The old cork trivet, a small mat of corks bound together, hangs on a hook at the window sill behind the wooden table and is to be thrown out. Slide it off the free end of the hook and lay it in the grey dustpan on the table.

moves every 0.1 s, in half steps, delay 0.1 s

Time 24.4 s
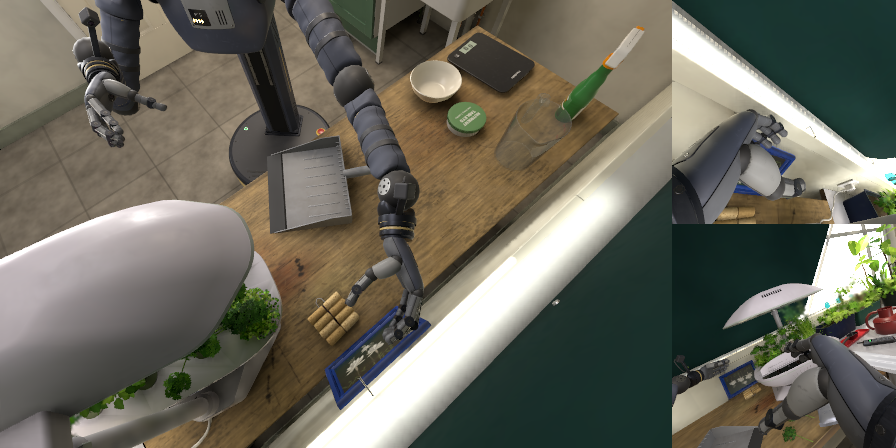C568 R394613357584534457470462412096t515488623i521606624m504606625r487607622l472604602e322671430 L508625260432515428426490567069t517496624i522411626m504414625r487413622l472411609e504631388

L486510523512504483500t499511500l500491496
L479516531517504476500l500495498
L475522534519504471500i500498500
L474526531519506471500
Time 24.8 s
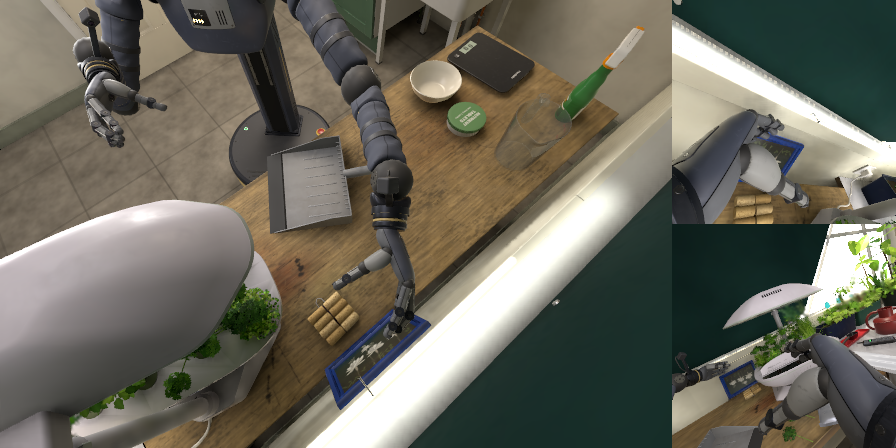C568 R394613357584534457470462412096t515488623i521606624m504606625r487607622l472604602e322671430 L504628266435532432427494568096t515509624i521398625m504397625r487397622l472399604e508634391

L476532526521506471500
L476538519521506469500
L478542514521506469500
L480542508521506471500
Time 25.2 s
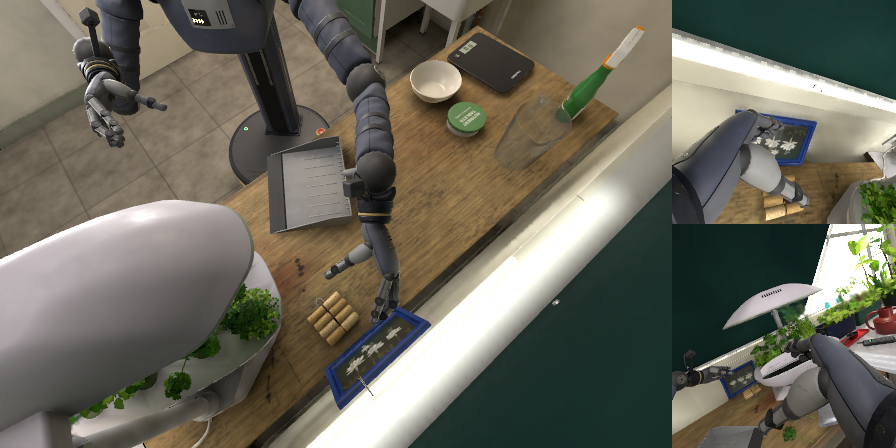C568 R394613357584534457470462412096t515488623i521606624m504606625r487607622l472604602e322671430 L499637271442557441429500570096t515509624i521397625m504397625r487397622l473399604e511635394

L482544502521506471500
L484546498521506469500
L485546495519506469500
L486546493519504471500
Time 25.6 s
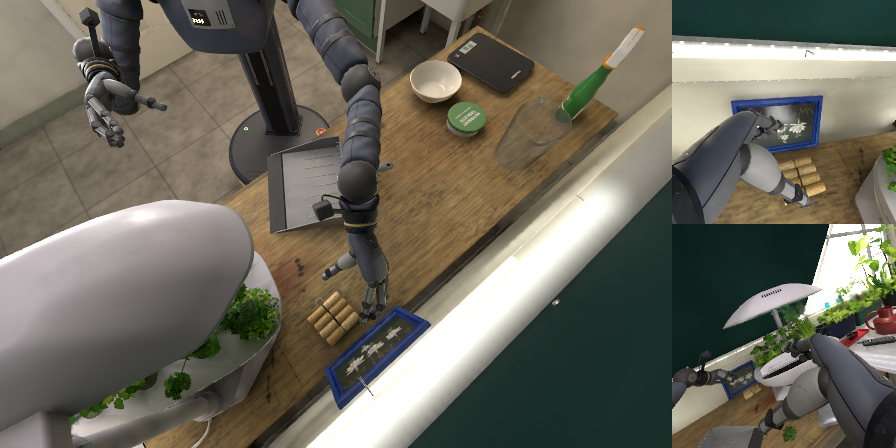C568 R394613357584534457470462412096t515488623i521606624m504606625r487607622l472604602e322671430 L496648272455577454432505574096t515509624i521397625m504397625r487397622l473399604e508633391

L487546489518504472500
L488546487517504474500
L491540490512502485500
L494532494
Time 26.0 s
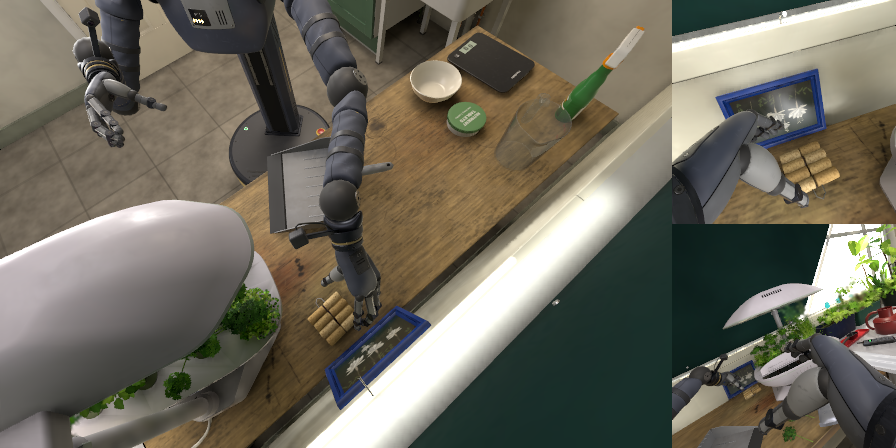C568 R394613357584534457470462412096t515488623i521606624m504606625r487607622l472604602e322671430 L494658270470589466436508577096t515509624i521397625m504397625r487397622l473399604e500630386

L498520495
hold
hold
hold
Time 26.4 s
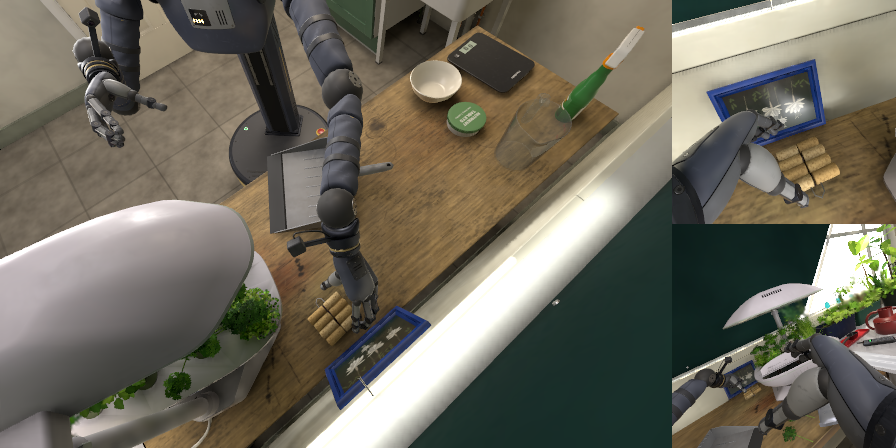C568 R394613357584534457470462412096t515488623i521606624m504606625r487607622l472604602e322671430 L493662269471590467436507576096t515509624i521397625m504397625r487397622l473399604e497630385

hold
L499512497
L496524494
L493532491
L494536492
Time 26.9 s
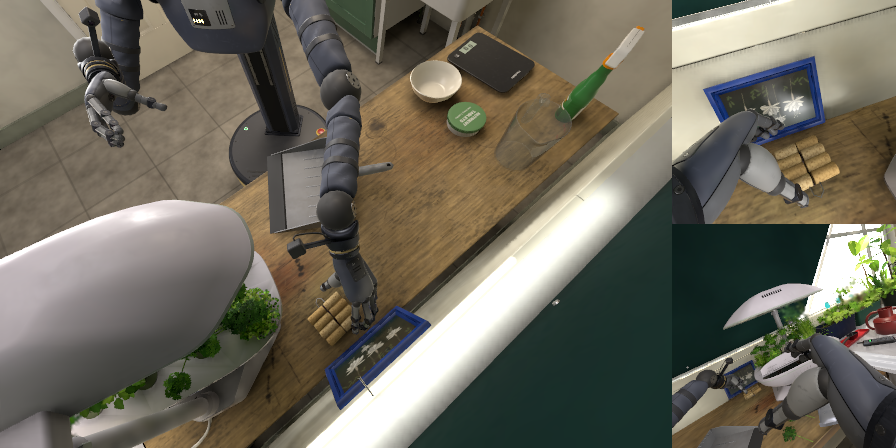C568 R394613357584534457470462412096t515488623i521606624m504606625r487607622l472604602e322671430 L493665268470589467436507576096t515509624i521397625m504397625r487397622l473399604e495630384

L496536494
L498532495
L497524497
L498518499
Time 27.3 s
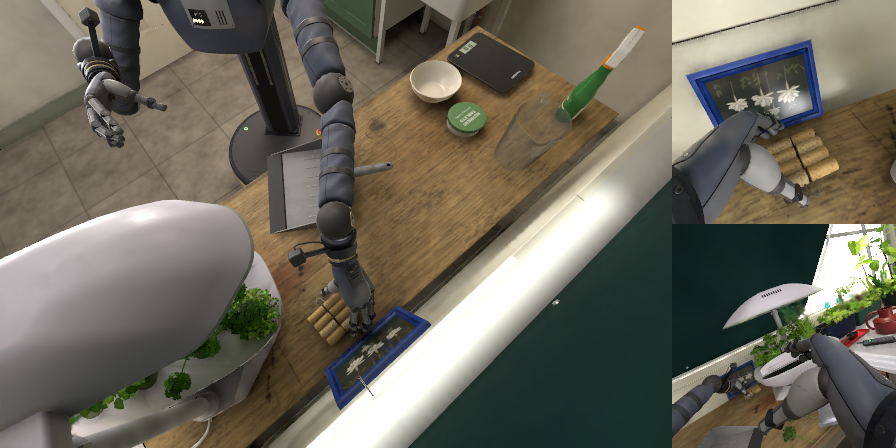C568 R394613357584534457470462412096t515488623i521606624m504606625r487607622l472604602e322671430 L492672267470590467436507577096t515509624i521397625m504397625r487397622l473399604e491631383

hold
L500504500
hold
hold
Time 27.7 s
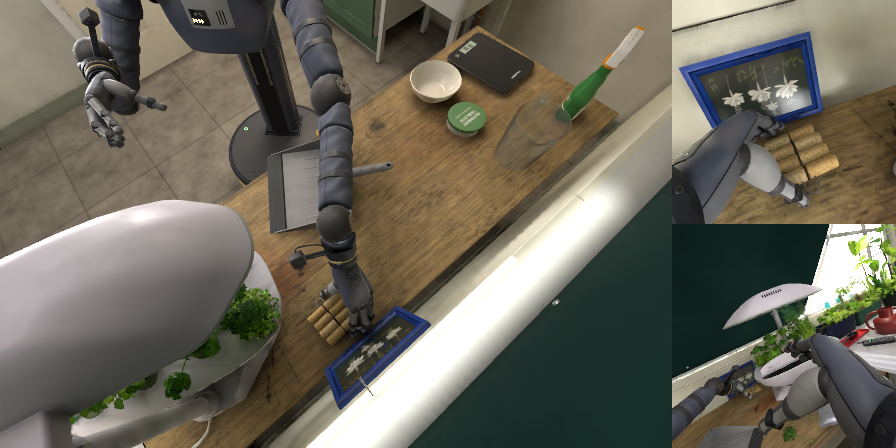C568 R394613357584534457470462412096t515488623i521606624m504606625r487607622l472604602e322671430 L492675267470589467436507576096t515509624i521397625m504397625r488397622l473399604e490631383

Lt501501499i501498499m500506500r500499500
Lt501497500i501500500m499506500
Lt502487503i502506502m499506501
Lt500490502i502506501m498502501r499506501
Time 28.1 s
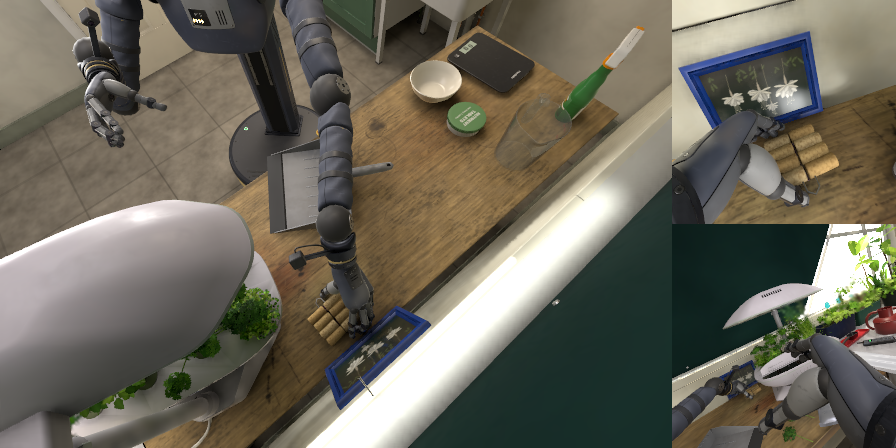C568 R394613357584534457470462412096t515488623i521606624m504606625r487607622l472604602e322671430 L492675267471590467436508576092t516508624i522398626m504403625r488396622l473399604e490631383

Lt500490502i502506501m498502501r498506501
Lt500490501i502506501m499502501
Lt500490501i502506501m500502501r498506501
Li502506501m500502501r498506501
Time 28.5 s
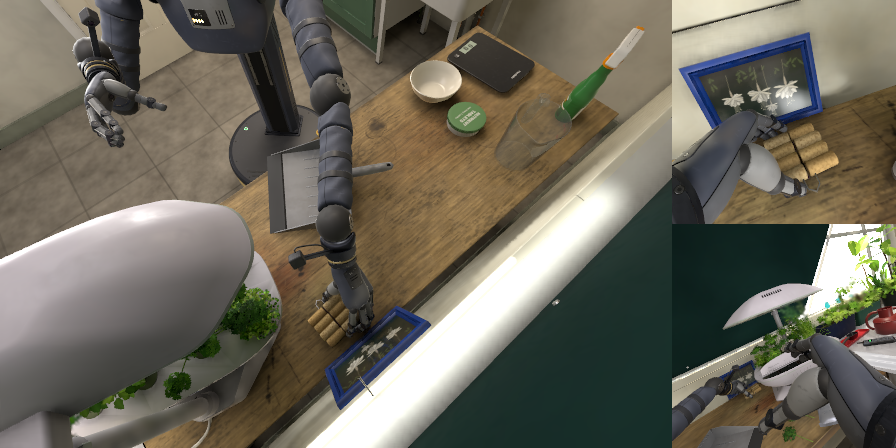C568 R394613357584534457470462412096t515488623i521606624m504606625r487607622l472604602e322671430 L492674267471589466436508576079t516498626i524403627m502405627r486399622l473399604e490631383

L500502500500500500500
Lm499502501r498504501
Lr498502501
Lt501493501m499503501
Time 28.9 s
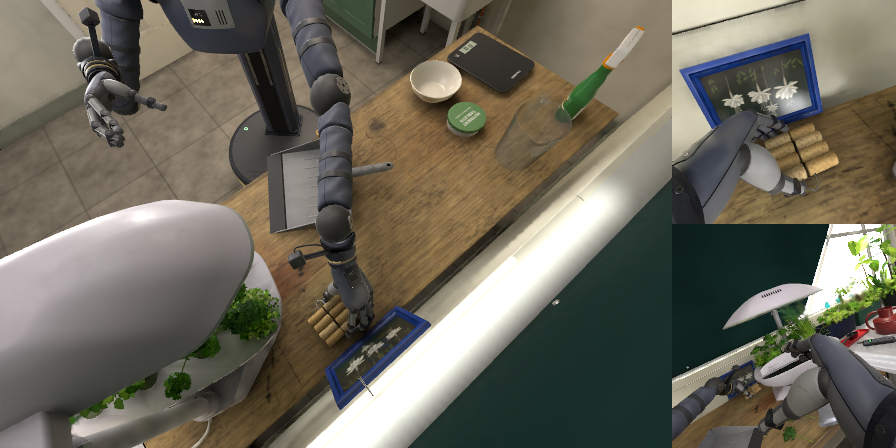C568 R394613357584534457470462412096t515488623i521606624m504606625r487607622l472604602e322671430 L492674267471589466436509577077t515497626i526405627m502405628r486401623l472399604e490631383

L501502503502500501500
L501492504
R500500500 L500478506
L497454516499506502500e540504514
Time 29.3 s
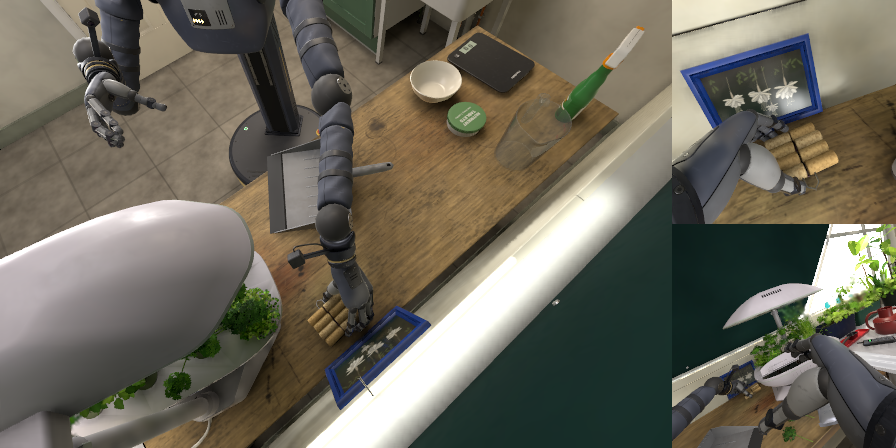C568 R394613356584534457470462412096t515488623i521606624m504606625r487607622l472604602e322671430 L492673267471590467436508577075t516496627i526405627m501406628r484402623l472399604e491631383

L491436531500514500500e561506526
L489432551500518500500e574512536
L486434569500520500500
L484442583500522500500
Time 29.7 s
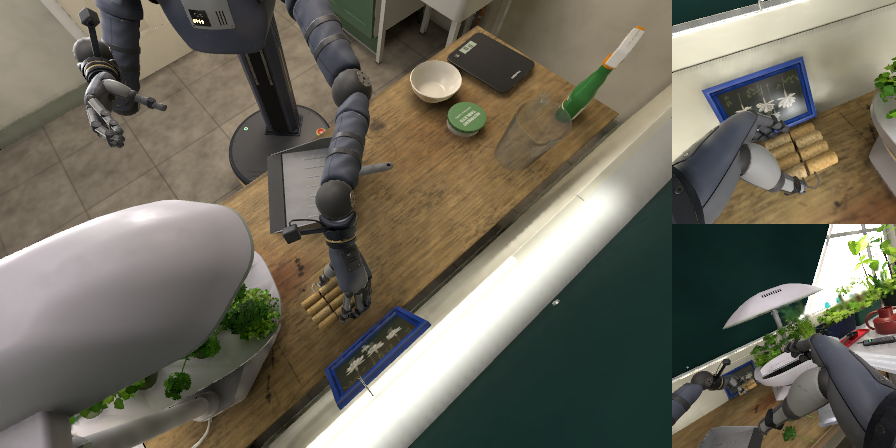C568 R394613357584534457470462412096t515488623i521606624m504606625r487607622l472604602e322671430 L490661275468590469444508582075t516495627i526405627m501406628r484402623l472399604e502633388

L481452591499522502500
L482462595501522503500
L481468597502522501500
L481476597500522500500e564492560
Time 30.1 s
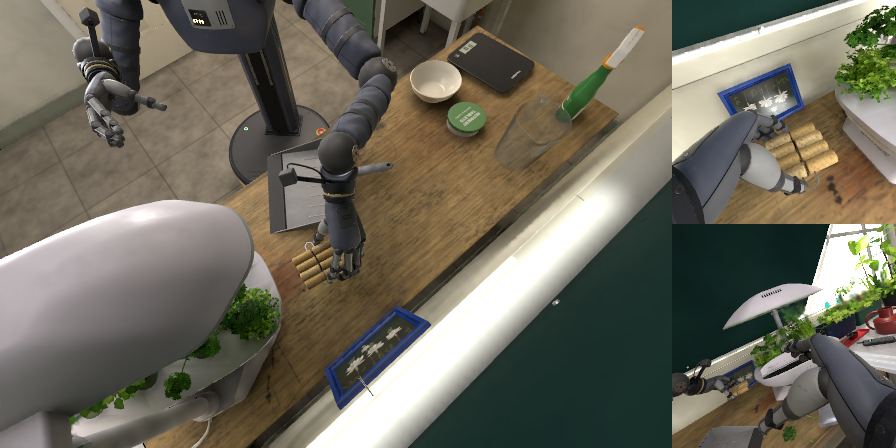C568 R394613357584534457470462412096t515488623i521606624m504606625r487607622l472604602e322671430 L486651295464590474457508590074t516495627i526405627m501407628r484402623l472399604e518637400

L482482600500522500500
L482486600501522503500
L482490600501522503500
L482496600502524501500
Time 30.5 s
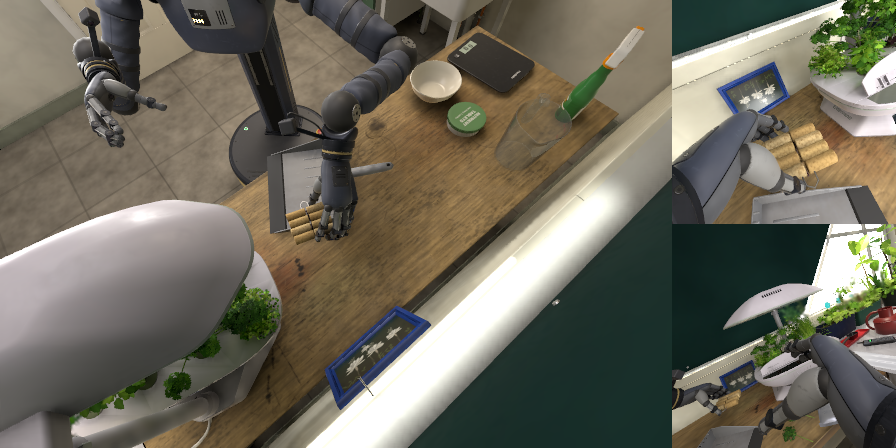C568 R394613357584534457470462412096t515488623i521606624m504606625r487607622l472604602e322671430 L481648317460589480472509596074t516495627i526406627m501407628r484402623l472399604e532635414

L481504602500524500500
L482512600500522500500
L482518595502520501500
L484528581501520503500
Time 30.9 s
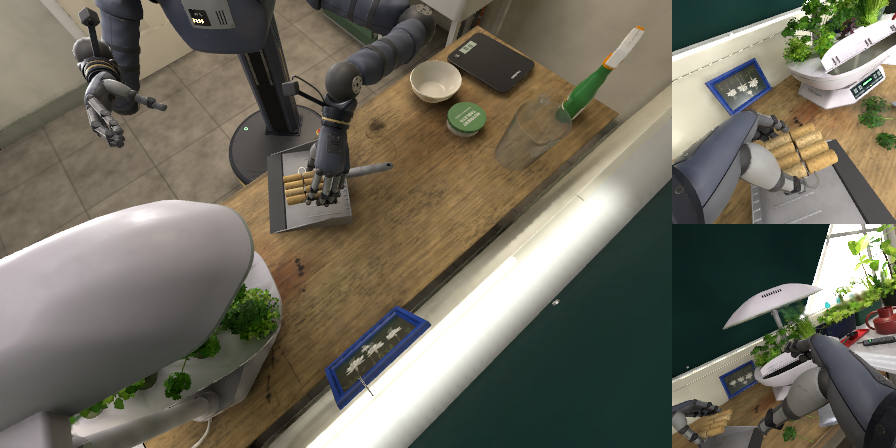C568 R394613357584534457470462412096t515488623i521606624m504606625r487607622l472604602e322671430 L478649339458590487488509599074t516495627i526406627m501407628r484402623l472399604e543627430

L488538566501518503500
L492536540500512500500
L497526516500508500500
L501514503
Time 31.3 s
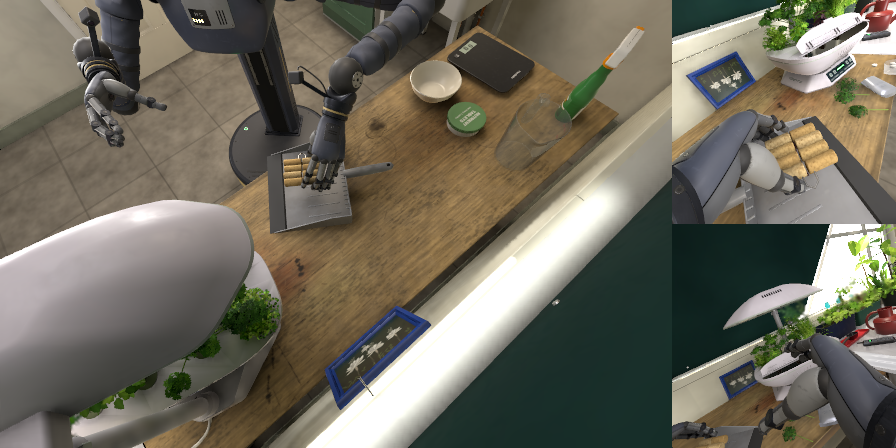C568 R394613357584534457470462412096t515488623i521606624m504606625r487607622l472604602e322671430 L475657351457590492499509600074t516495627i526406627m501407628r484402623l472399604e548616441

hold
hold
hold
L498514499
L498530499
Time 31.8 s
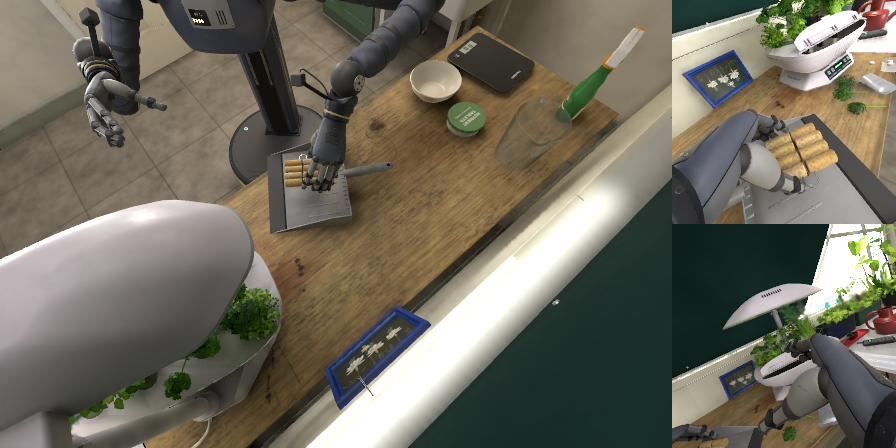C568 R394613357584534457470462412096t515488623i521606624m504606625r487607622l472604602e322671430 L475658351456590492500509600074t516495627i526406627m501407628r484402623l472399604e548615442

L500546500
L502554501
L499546502
L499534502
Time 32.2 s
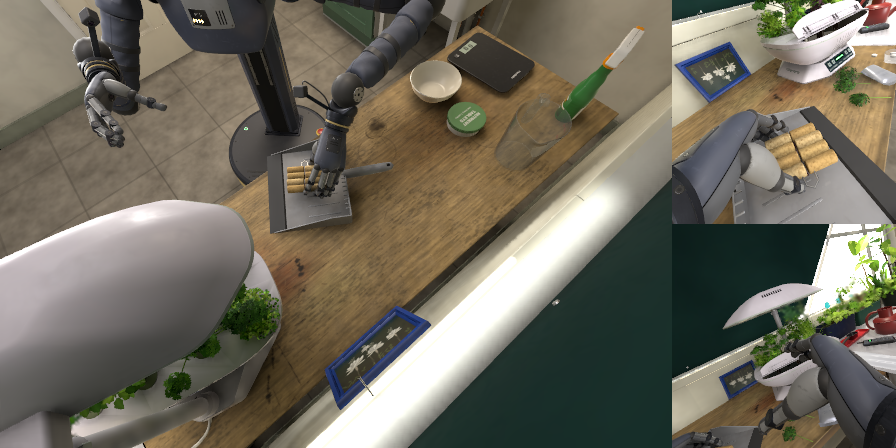C568 R394613357584534457470462412096t515488623i521606624m504606625r487607622l472604602e322671430 L475667351456590492500509600074t516495627i526406627m501407628r484402623l472399604e548618442

L500522500
L500516500
L500508500
hold
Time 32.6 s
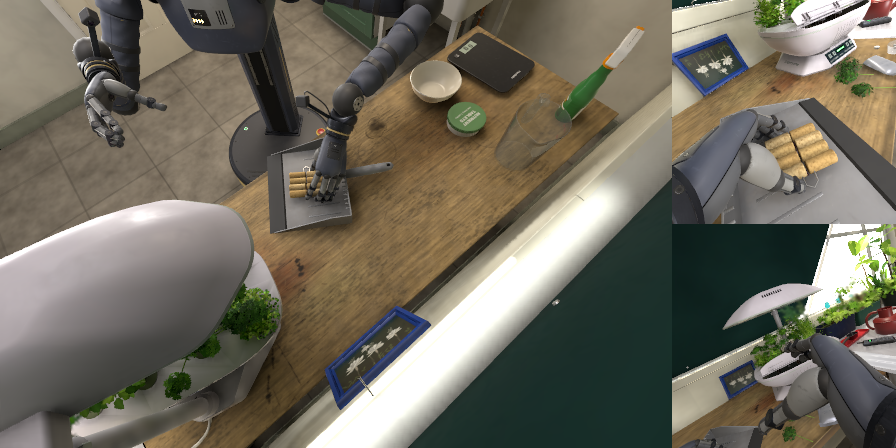C568 R394613357584534457470462412096t515488623i521606624m504606625r487607622l472604602e322671430 L475673351456590492500509600074t516495627i526406627m501407628r484402623l472399604e547621441

L500500500r499501500
Li501504501r499502500
Lt500496500m500501500
Lt500499500i500501500r500501500l500499500
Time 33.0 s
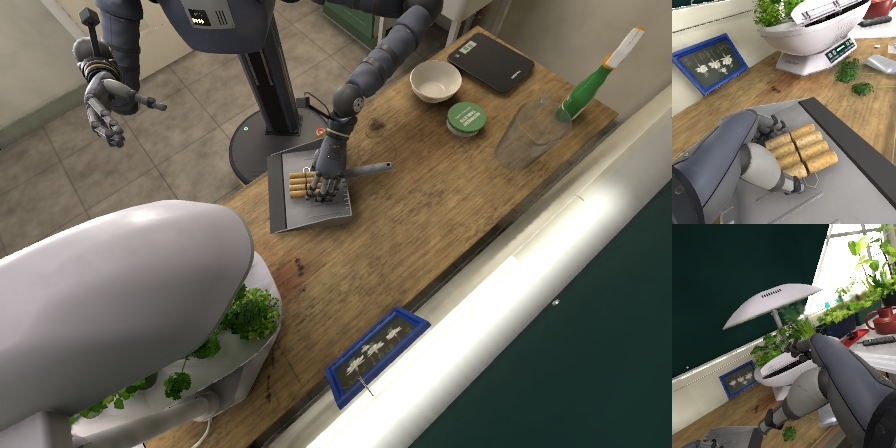C568 R394613357584534457470462412096t515488623i521606624m504606625r487607622l472604602e322671430 L475673351456590492500509600074t516495627i527406627m501407628r484403623l472399604e547621441

Lt500501500i499499500m500499500r500498500
Lt500502500i499497499m500497500l500498499
Lt500503500i500497499m500496500r500498500l500497498
Lt500504499i500496499r500498500l500497498
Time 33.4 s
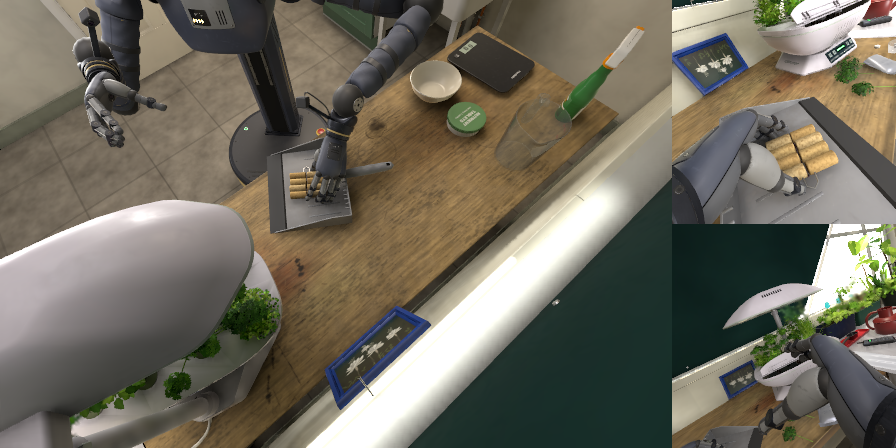C568 R394613357584534457470462412096t515488623i521606624m504606625r487607622l472604602e322671430 L475673351456590492500509600078t516497626i526404627m501405628r485401623l471398603e547621441

Lt500503500
Lt500506499i499496499m501496499r500497500l501498499
Lt500508498i497496499m502494498r502495499
Lt500508498i496496499m502493498r502495499l500497499
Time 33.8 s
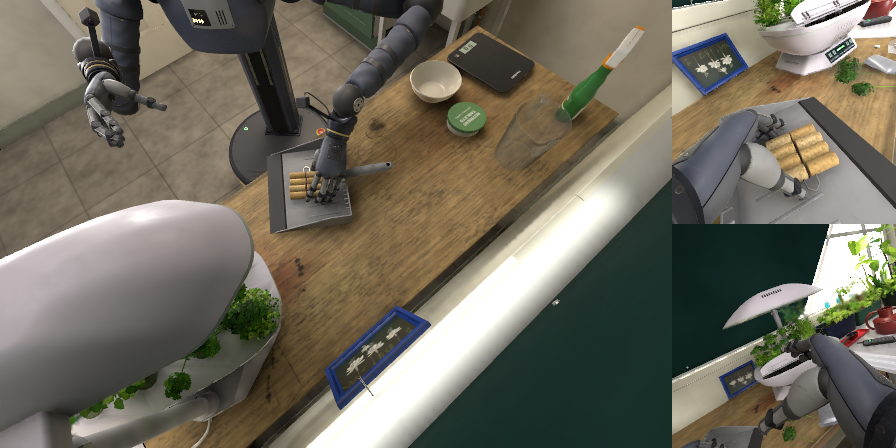C568 R394613357584534457470462412096t515488623i521606624m504606625r487607622l472604602e322671430 L475673351456590492500509600088t515503626i526399626m502401628r485398623l472398603e547621441

Lt500507498i497497499r502496499
Lm501497499r501498499
Li499499499
hold
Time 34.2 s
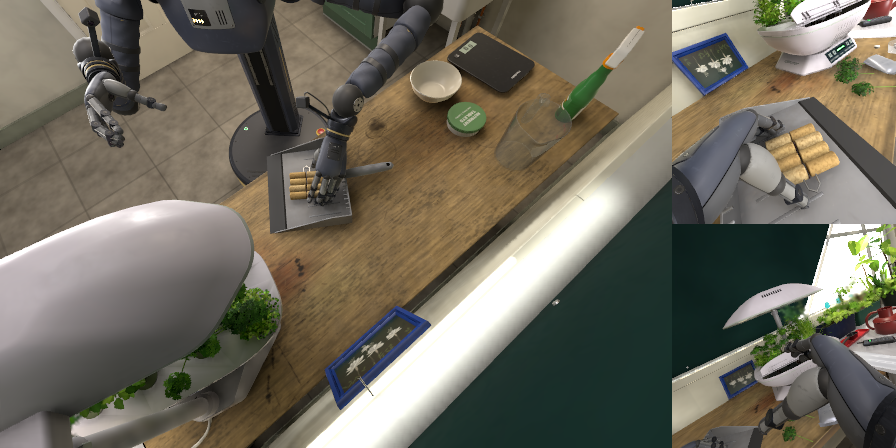C568 R394613357584534457470462412096t515488623i521606624m504606625r487607622l472604602e322671430 L475673351456590492500509600096t515511623i522398625m504395626r487394622l472397603e547621441

Lt500501500
Lm500499500
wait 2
L500498500
hold
L500492500
L499478502
L499456502
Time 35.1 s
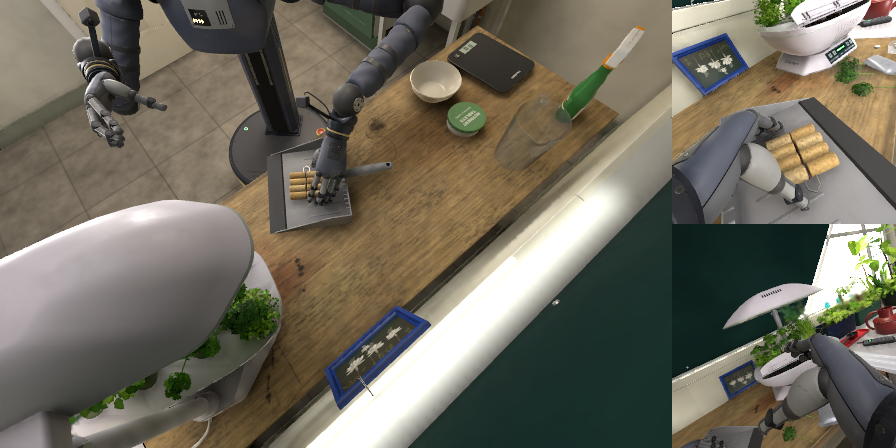C568 R394613357584534457470462412096t515488623i521606624m504606625r487607622l472604602e322671430 L475672351456590492500509600096t515512623i521399626m504394626r487394622l472397603e547621441

L498430506494500500500
L499408510487500500500
L498400516485500499500
L498406523485500499500
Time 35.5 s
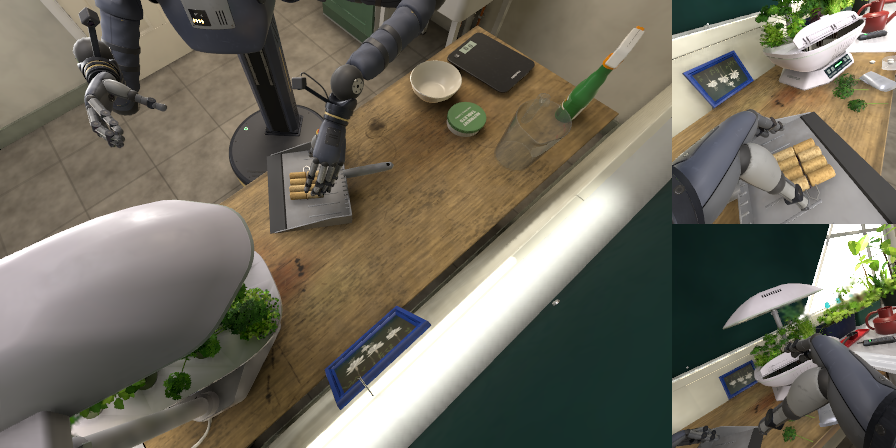C568 R394613357584534457470462412096t515488623i521606624m504606625r487607622l472604602e322671430 L475658352456589488500513599096t515512623i521399626m504394626r487394622l472397603e549612443

L497430520487500500500
L498458516e498456523
L499482508497500501500
hold
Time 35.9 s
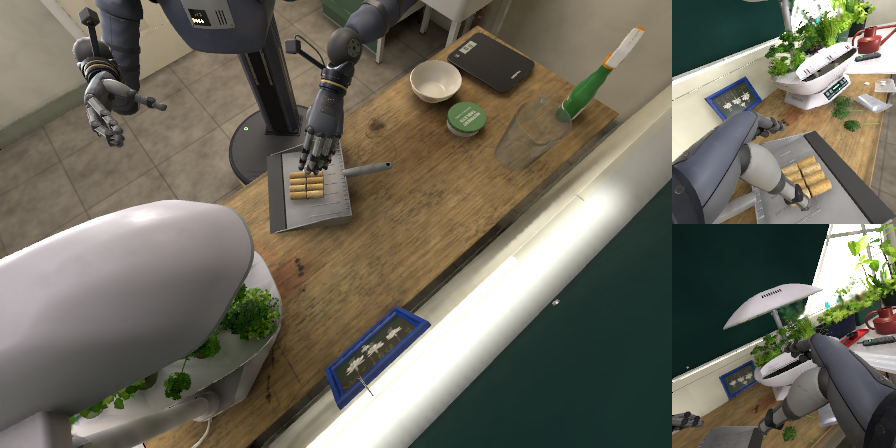C568 R394613357584534457470462412096t515488623i521606624m504606625r487607622l472604602e322671430 L475643356457588480500522598096t515512623i521399626m504394626r487394622l472397603e549596449

hold
hold
hold
hold
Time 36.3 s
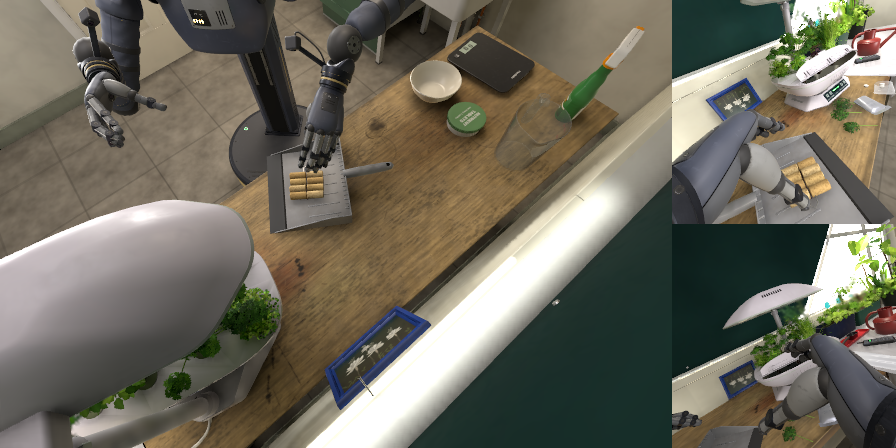C568 R394613357584534457470462412096t515488623i521606624m504606625r487607622l472604602e322671430 L475642356457588480499522597096t515512623i521399626m504394626r487394622l472397603e549595450

hold
hold
hold
hold
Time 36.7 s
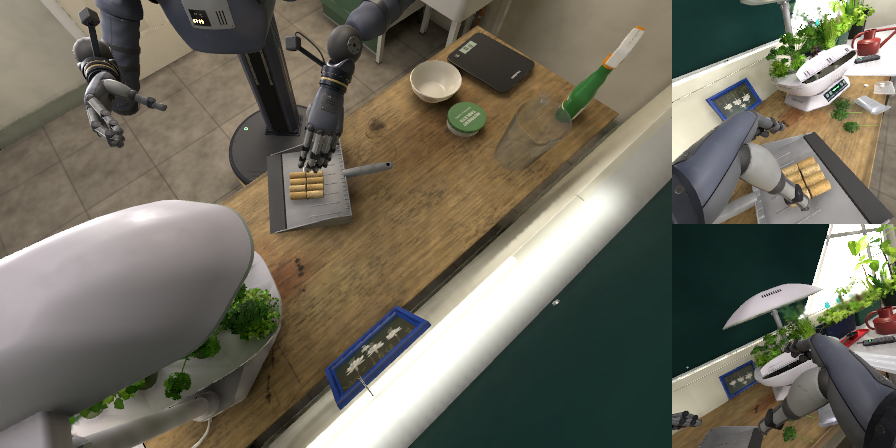C568 R394613357584534457470462412096t515488623i521606624m504606625r487607622l472604602e322671430 L475642356457588480499522597096t515512623i521399626m504394626r487394622l472397603e549596450

done
